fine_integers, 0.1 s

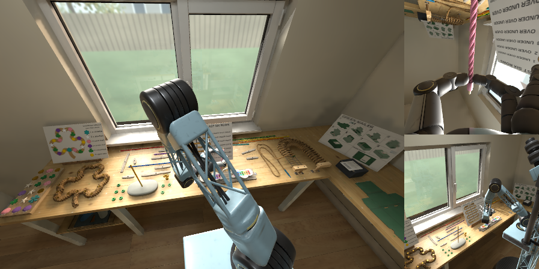R 555 -41 276, 46 -89 -1, 89 46 -4, 6, tips 0 -18 159, 30 125 157, 0 12 161, -30 125 157. Base. Camera 24 188 906, 75 -14 -65, -19 -98 0
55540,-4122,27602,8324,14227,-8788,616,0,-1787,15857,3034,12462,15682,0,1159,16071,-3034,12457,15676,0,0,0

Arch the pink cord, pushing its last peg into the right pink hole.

55538,-4159,27594,8281,14281,-8773,0,0,-1486,15808,3034,12459,15639,0,759,16021,-3034,12463,15670,-6,-1,0
